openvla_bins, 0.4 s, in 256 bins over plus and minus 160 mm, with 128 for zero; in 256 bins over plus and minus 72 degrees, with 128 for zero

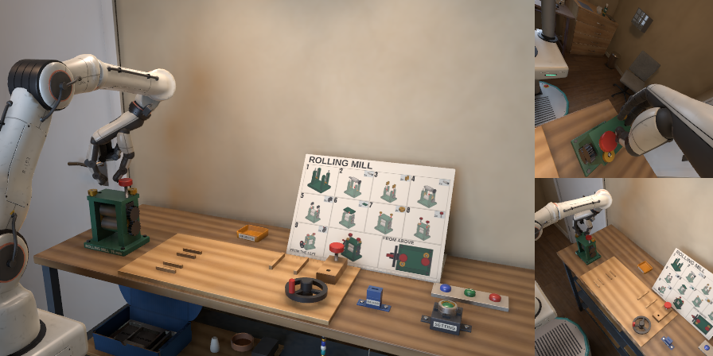R -441 -3 1426, -1 96 27, -100 2 -9, 18, tips 26 59 171, 34 99 178, 8 98 178, -14 57 93, -30 56 84. Base. Camera 609, 0 -96 -28

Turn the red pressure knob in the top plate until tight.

134 137 97 128 128 128 104 119 114 128 128 128 128 128 128 128 128 128 128 128 128 128 129 128 128
